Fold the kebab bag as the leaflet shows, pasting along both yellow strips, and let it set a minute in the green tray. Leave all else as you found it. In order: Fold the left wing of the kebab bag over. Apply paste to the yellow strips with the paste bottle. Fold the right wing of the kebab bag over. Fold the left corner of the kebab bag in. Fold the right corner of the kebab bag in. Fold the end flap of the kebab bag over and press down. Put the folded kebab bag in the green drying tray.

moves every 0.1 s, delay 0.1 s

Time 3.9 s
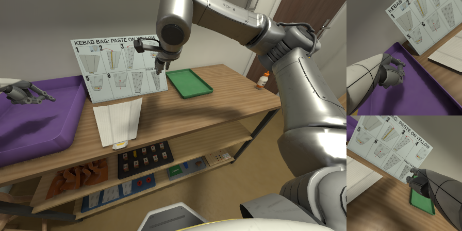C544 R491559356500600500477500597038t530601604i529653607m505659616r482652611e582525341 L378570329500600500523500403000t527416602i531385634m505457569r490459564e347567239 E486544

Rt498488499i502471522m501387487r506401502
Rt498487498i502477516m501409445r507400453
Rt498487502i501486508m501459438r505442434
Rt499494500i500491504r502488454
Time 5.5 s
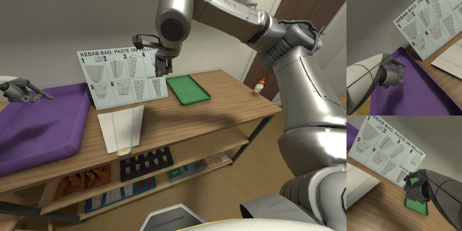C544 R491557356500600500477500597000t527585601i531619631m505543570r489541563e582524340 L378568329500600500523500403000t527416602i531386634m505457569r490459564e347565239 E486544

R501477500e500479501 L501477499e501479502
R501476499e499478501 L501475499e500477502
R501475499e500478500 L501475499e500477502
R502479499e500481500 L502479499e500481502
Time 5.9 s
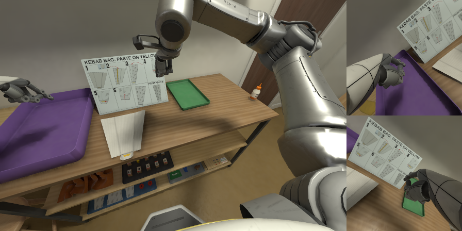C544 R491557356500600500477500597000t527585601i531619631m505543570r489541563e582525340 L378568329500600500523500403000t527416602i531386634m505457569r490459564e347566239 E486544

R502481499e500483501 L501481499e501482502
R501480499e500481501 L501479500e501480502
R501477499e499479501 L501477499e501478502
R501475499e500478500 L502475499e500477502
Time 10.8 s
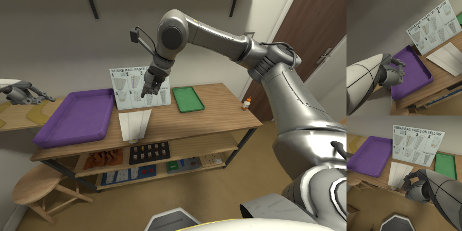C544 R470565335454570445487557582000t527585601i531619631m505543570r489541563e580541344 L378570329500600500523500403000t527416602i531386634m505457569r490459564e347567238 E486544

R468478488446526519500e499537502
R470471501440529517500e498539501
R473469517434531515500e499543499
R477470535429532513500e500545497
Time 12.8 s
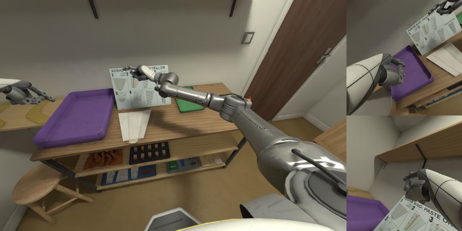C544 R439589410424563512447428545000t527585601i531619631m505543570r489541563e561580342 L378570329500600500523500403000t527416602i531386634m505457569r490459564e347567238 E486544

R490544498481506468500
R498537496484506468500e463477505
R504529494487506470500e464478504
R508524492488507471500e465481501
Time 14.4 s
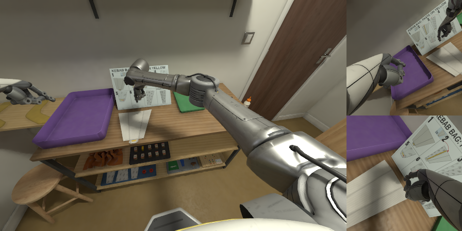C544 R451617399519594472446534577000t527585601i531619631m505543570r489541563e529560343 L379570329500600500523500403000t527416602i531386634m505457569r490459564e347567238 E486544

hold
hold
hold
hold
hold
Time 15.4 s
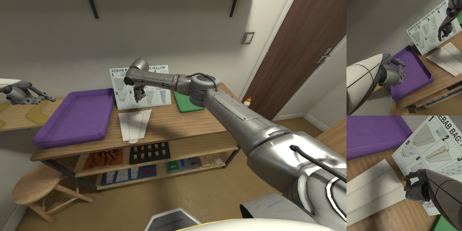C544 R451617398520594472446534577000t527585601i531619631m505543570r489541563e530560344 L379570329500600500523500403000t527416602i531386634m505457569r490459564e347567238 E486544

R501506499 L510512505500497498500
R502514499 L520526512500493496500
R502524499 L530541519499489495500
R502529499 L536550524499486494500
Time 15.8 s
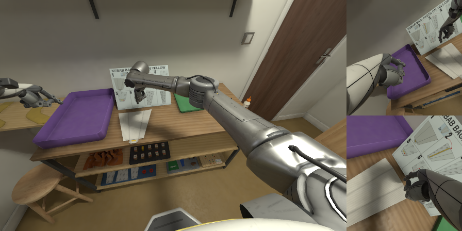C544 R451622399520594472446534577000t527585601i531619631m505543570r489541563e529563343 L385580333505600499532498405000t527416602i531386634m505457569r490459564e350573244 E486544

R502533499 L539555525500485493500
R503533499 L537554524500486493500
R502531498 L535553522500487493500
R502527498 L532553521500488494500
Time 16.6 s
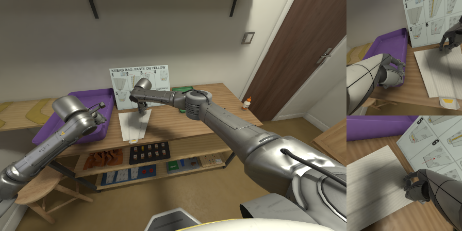C544 R451643398519594473446533577000t527585601i531619631m505543570r489541563e526574340 L414627353524597502564486424000t527416602i531386634m505457569r490459564e371605262 E486544

R504509496499500500500 L520538514501492496500
L514529511500494498500
L507517507500497499500
Ri500498501
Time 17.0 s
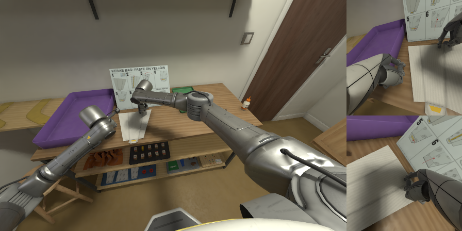C544 R451643399517595474445531578000t527585601i531619631m505543570r489541563e528576340 L418637358527596504568484429000t527416602i531386634m505457569r490459564e378612265 E486544

hold
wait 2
Ri501499500
L501498501
hold
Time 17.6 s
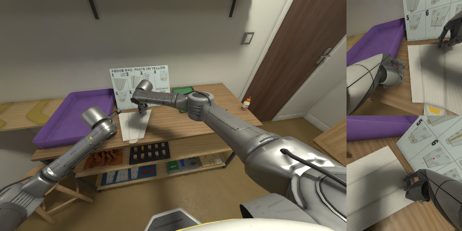C544 R451643399517595474445531578000t527585601i531618631m505543570r489541563e528576341 L418637358527596505568484429000t527416602i531386634m505457569r490459564e378612264 E486544

Ri501499501
hold
hold
L500504500
Ri501500500 L500510501
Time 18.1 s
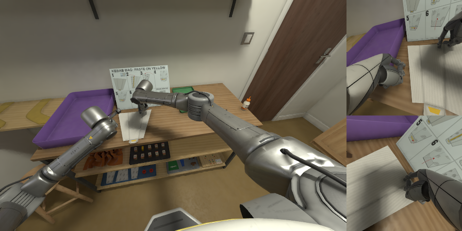C544 R451643399517595474445531578000t527585601i531618631m505543570r489541563e528576341 L418637358527596505568484429000t527416602i531386634m505457569r490459564e378613264 E486544

L500515501
L500516501
L501515502
L501511502
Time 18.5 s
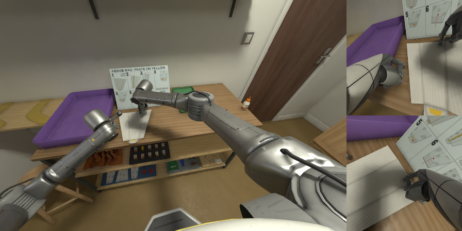C544 R451643399517595474445531578000t527585601i531618631m505543570r489541563e528576341 L418643358527596505568484429000t527416602i531386634m505457569r490459564e379615263 E486544

L503506502
L506502502e502499504
L508500502
L509498502
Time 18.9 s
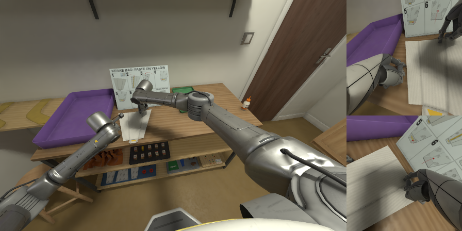C544 R451643399517595474445531578000t527585601i531618631m505543570r489541563e528576341 L420645359527596505568484429000t527416602i531386634m505457569r490459564e380615264 E486544

L512493503
L515487505i501496497
L518485506i501495497
L521486506i501495496
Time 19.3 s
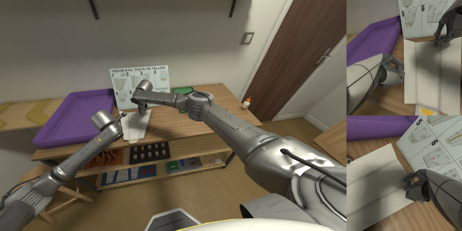C544 R451643399517595474445531578000t527585601i531618631m505543570r489541563e528576341 L425641361527596505568485429000t527416602i530385634m505457569r490459564e383615268 E486544

L524489507498504501500i501495496
L525493508496508502500i501496496
L519503508493513503500i501497496
L512510506492517502500i501499497
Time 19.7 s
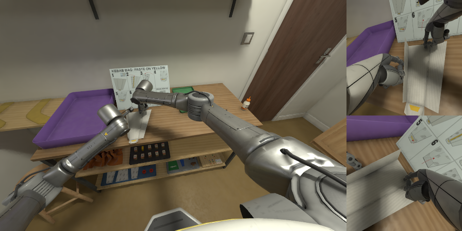C544 R451643399517595474445531578000t527585601i531619631m505543570r489541563e528576340 L434639364524597497561482423000t527416602i531380629m505457569r490459564e388613276 E486544

L502509503492518502500i501500499e493486509
L493504500494518502500
L488501499494518502500i500501501
L486500498494518502500i499501501
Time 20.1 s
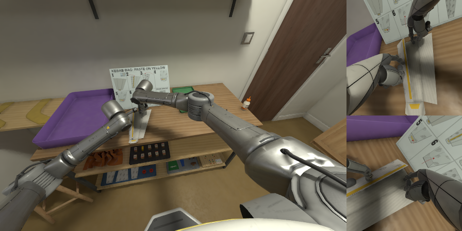C544 R451643399517595474445531578000t527585601i531619631m505543570r489541563e528576341 L433642363518597482540475412000t527416602i532379628m505457569r490459564e384607278 E486544

L484498497491521504500i499501502
L484497496490522505500
L489497498493515503500i500502502
L497499499497506501500i500500501
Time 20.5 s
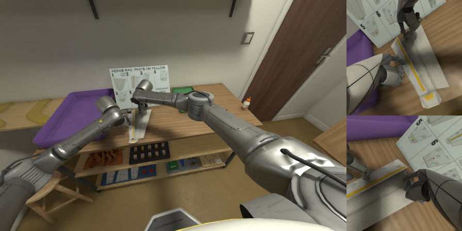C544 R451643399517595474445531578000t527585601i531618631m505543570r489541563e528576340 L426641362506594467517467407000t527416602i531380630m505457569r490459564e380600280 E486544

L500501500i500502501
L501503500i500502501
L501507499
L501509497
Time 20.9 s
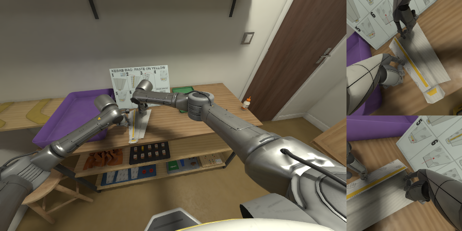C544 R451643399517595474445531578000t527585601i531619631m505543570r489541563e528576341 L426642362506594467517466407000t527416602i531381631m505457569r490459564e380600280 E486544

L501509496
L501510496
hold
Ri500499500 L500509498i500502501
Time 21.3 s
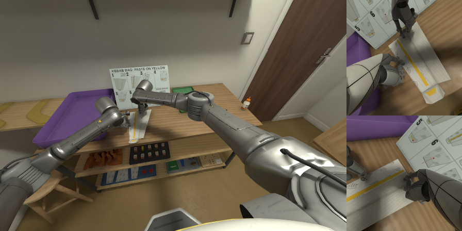C544 R451643399517595474445531578000t527585601i531620631m505543570r489541563e528576341 L426643361506595470517469406000t527416602i531380630m505457569r490459564e379602279 E486544

hold
hold
Ri500498501 Li501502501
hold
Li501502501
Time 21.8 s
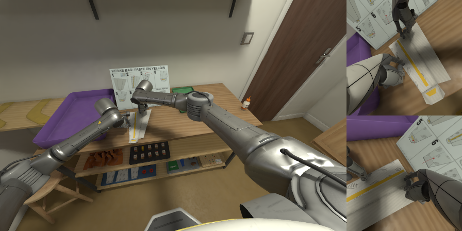C544 R451643399517595474445531578000t527585601i531619630m505543570r489541563e528576341 L426643362506595471517470406000t527416602i531382631m505457569r490459564e379602279 E486544

hold
Ri501497501
hold
Li501502501
hold
Ri501497502
hold
L500507498i501501500
L500501500
R502506498 L500493502
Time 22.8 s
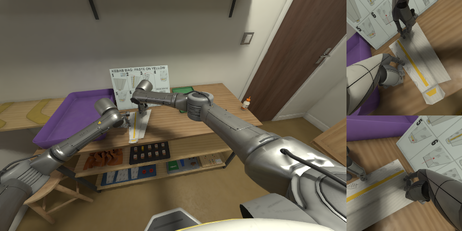C544 R451643399517595474445531578000t527585601i531619631m505543570r489541563e528576341 L426643361506595470517469406000t527416602i531381631m505457569r490459564e379601279 E486544

R502501499 L500483503
R502495499i501499500 L498474502498501500500
R502486498e490487500 L484468503499504500500i499499500
R502478497i499500500 L467464505499506500500
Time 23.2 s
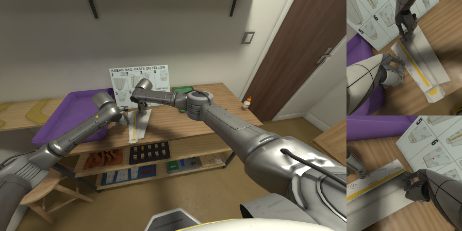C544 R451641398519594472446533577000t527585601i532617632m505543570r489541563e527573340 L424635361505594467515466407000t527416602i532382631m505457569r490459564e378596280 E486544

R508481493500501499500i499501499 L450463508499508500500
R515491489500501501500i499502499 L440466511500509499500
R529498483500502502500 L436472512500507497500
R540499478500503503500 L438478512500504496500
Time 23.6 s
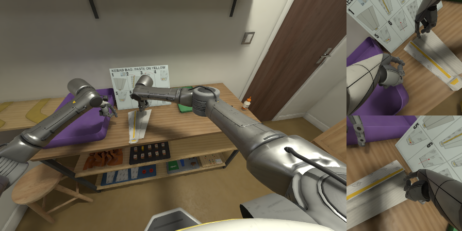C544 R457636395517595473447532578000t527585601i531619631m505543570r489541563e539572343 L401621366503594466503465406000t527416602i531381631m505457569r490459564e370585278 E486544

R550500472500504503500 L446483510501501495500
R557500469500505504500e572509498 L458488507501500496500
R562501467500506505500e576508492 L476494503
R565502468500506506500 L492497501
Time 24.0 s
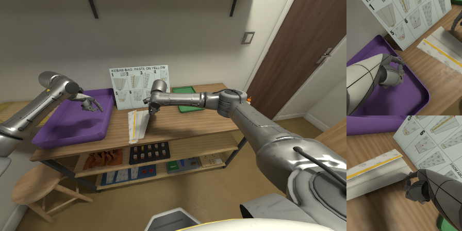C544 R478637383510596474450527582000t527585601i531619631m505543570r489541563e570576342 L383617370509593466500465406000t527416602i531381631m505457569r490459564e367579277 E486544

R565502472500506506500
R563502477500507506500
R561502482501509508500
R560503486501511509500
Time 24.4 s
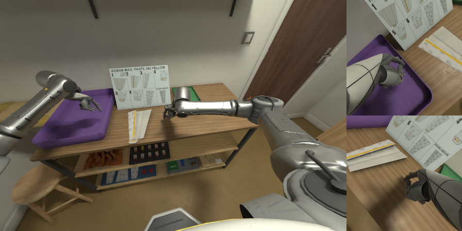C544 R505637372495597477458519589000t527585601i531619631m505543570r489541563e599579332 L382617370508594466500466406000t527416602i531381631m505457569r490459564e366579277 E486544

R561504490502513512500e563500458
R562505494503516515500e561500451
R563506496504519517500e558502444
R563507498505521518500e551504440
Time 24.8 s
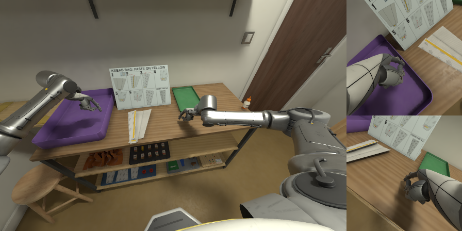C544 R526639371474595484474509596000t527585601i531619631m505543570r489541563e625579312 L382616370508594466500466406000t527416602i531381631m505457569r490459564e366579277 E486544

R561506500505521519500
R560506501506521520500
R560505501506521519500
R559505501506520518500
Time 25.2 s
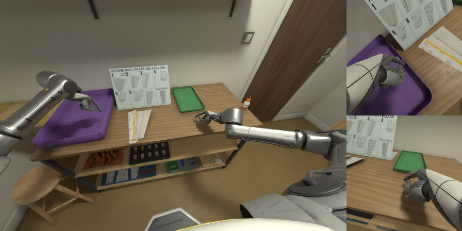C544 R549641372448585502502498600000t527585601i531619631m505543570r489541563e640582286 L382617370508594466501466406000t527416602i531381631m505457569r490459564e366579278 E486544

R558504500505519518500
R558504499505520518500
R559502499506521519500
R559502499506522519500
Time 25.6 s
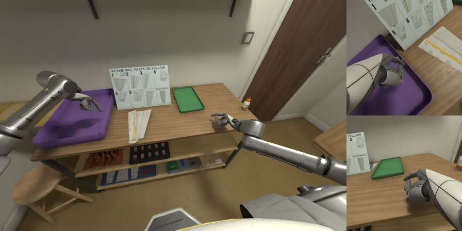C544 R575641373430566528533496594000t527585601i531619631m505543570r489541563e643593262 L382617370508594466501466406000t527416602i531381631m505457569r490459564e366579278 E486544

R559501499506522520500
R559500501506522519500
R558499503506521518500
R556498506506520516500
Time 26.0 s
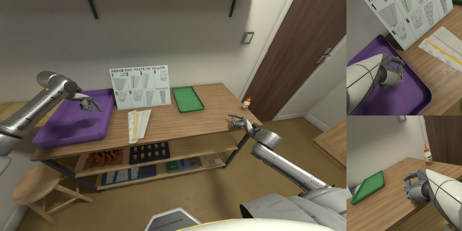C544 R595640375427547550556500583000t527585601i531619631m505543570r489541563e636608243 L382617370508594466501466406000t527416602i531381631m505457569r490459564e366579278 E486544

R554498510505517514500
R552498513504514512500
R550497518503511509500
R549496523503509507500
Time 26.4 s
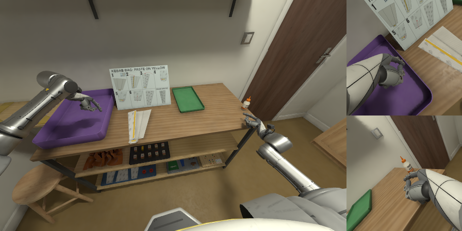C544 R619638383432531566571508570000t527585601i531619631m505543570r489541563e632614243 L382617370508594466501466406000t527416602i531381631m505457569r490459564e366579278 E486544

R549496528502508506500
R548496531502507506500 L500499499500500499500
R546496533501507505500
R543497533501506504500
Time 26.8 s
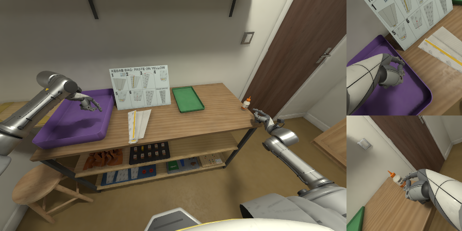C544 R638637396435523573576512564000t527585601i531619631m505543570r489541563e635609255 L382617370509594466500466406000t527416602i531381631m505457569r490459564e366579278 E486544

R539496532501506503500
R534496529501505503500
R527497523500504502500
R521497517500504501500e496493527
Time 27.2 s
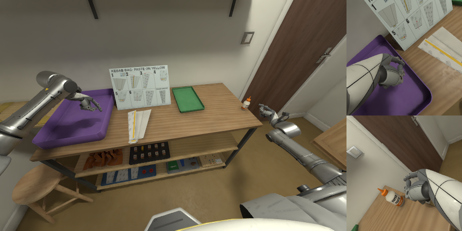C544 R650636406438520576578515561000t527585601i531619631m505543570r489541563e636602271 L382617370509594466500466406000t527416602i531381631m505457569r490459564e366579278 E486544

R513497509e495500516
hold
hold
L499499498
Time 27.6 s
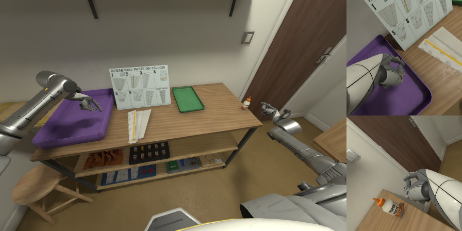C544 R653636409440520577580515559000t527585601i531619631m505543570r489541563e636601274 L382616370509594466500466406000t527416602i531381631m505457569r490459564e366579278 E486544

hold
hold
R498498499 L499500498
R497498499 L498500498
L498500498
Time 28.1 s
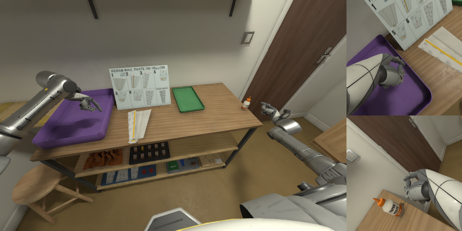C544 R653636409440520577580515558000t527585601i531619631m505543570r489541563e635602274 L382617370509594466500466406000t527416602i531381631m505457569r490459564e366579277 E486544

hold
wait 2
Rt499496506i499499501m500499501
Rt494477523i498498502m500499518r500497510
Rt489449533i496495503m500520550r499504541
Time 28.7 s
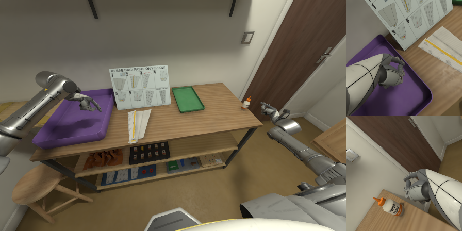C544 R653636409440520577580515558000t524573617i529618632m505541581r489538570e635602274 L382617370509594466500466406000t527416602i531381631m505457569r490459564e366579277 E486544

Rt485424526i495494503m501552560r498537563
Rt488435511m501562543r498565553
Rt493455498m501543514r500565524
Rt497478496m501523501
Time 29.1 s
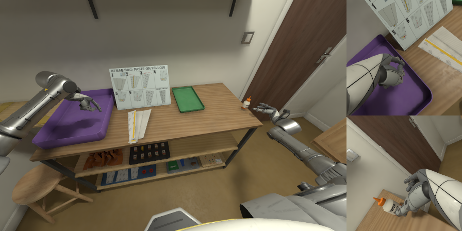C544 R653636409440520577580515558095t510497635i525612635m506603636r488604632e635602274 L382617370509594466500466406000t527416602i531381631m505457569r490459564e366579277 E486544

Rm500512499r501516499
hold
R498499499t500502500i500499500m500498500r500499500
R493499503t501506500i500495500m500493500r500494500
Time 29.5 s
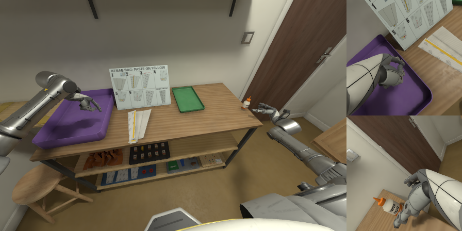C544 R653636409440520577580515558104t509491633i525612635m506611635r488612632e635602274 L382617370509594466500466406000t527416602i531381631m505457569r490459564e366579277 E486544

R485500509501500500500t501509500i500492500m500490500r500491500
R479501514t502509500i500491500m500489500r500490500
R477502516501499501500t502510500i500490500m500489500r500490500
R480502515t502510500i500490500m500489500r500490500
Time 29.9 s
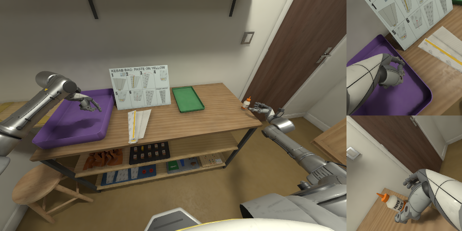C544 R646637414439519577579515559080t511503634i525600635m506597635r488600632e631606278 L382617370509594466500466406000t527416602i531381631m505457569r490459564e366579277 E486544

R485501513500500500500t502510500i500490500m500490500r500489500
R489500510t502510500i500490500m500489500r500489500 L500499498
R492500509t502510500i500489500m500495500r500490500
R493500507t501504500i500495500m500495500r500496500
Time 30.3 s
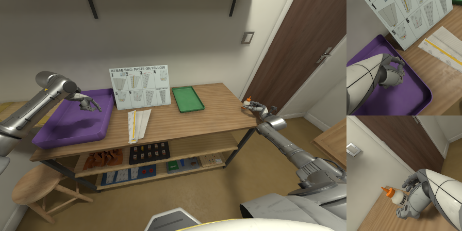C544 R641638419439519577579515559054t513516634i525587635m506585635r489586632e628608282 L382617370509594466500466406000t527416602i531381631m505457569r490459564e366579277 E486544

R494500505t500503500i500496500r500497500
R497499502t500500501i500499500m500499500
Rt500506500i500496500m500499500
R499498499t500501500i500499500
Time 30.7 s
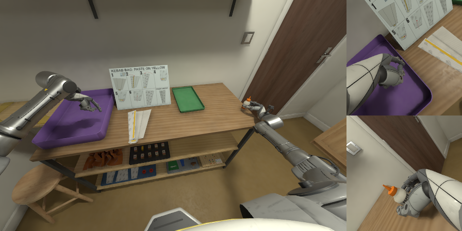C544 R640638421439519577579515559046t514520634i525582635m506583635r489583632e627608284 L382617370509594466500466406000t527416602i531381631m505457569r490459564e366579277 E486544

Rt500503500i500498500m500498500r500497500
Rt500499500m500499500r500499500
Rt501503500i500496500m500497500r500496500
Rt501504500i500495500m500495500r500494500
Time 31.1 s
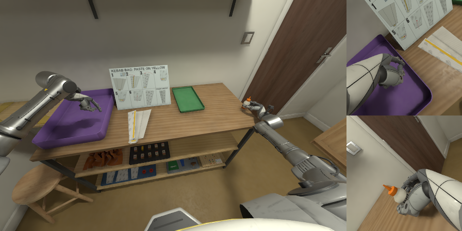C544 R640638421439519577579515559042t514522634i525579635m506580635r489580632e627608284 L382617370509594466500466406000t527416602i531381631m505457569r490459564e366579277 E486544

Ri500495500
Rt500499500i500495500m500495500r500499499
Ri500495500m500495500
Ri500495500m500501500
